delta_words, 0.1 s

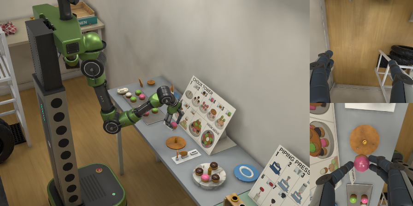R 98 1331 1792, 0 100 1, -80 0 -60, 34, tips 0 -27 145, 12 25 147, -12 25 147. L -699 1387 2668, 0 100 0, -88 0 -48, 126, tips 0 75 145, 12 -74 147, -12 -74 147. Base. Camera 1444, 0 55 83, 100 1 0

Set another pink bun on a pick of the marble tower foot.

R right 41 up 7 near 52 tipnear 1 cw 7 close 15t500501500i500498500m500498500 L right 0 tipaway 0 B500500500
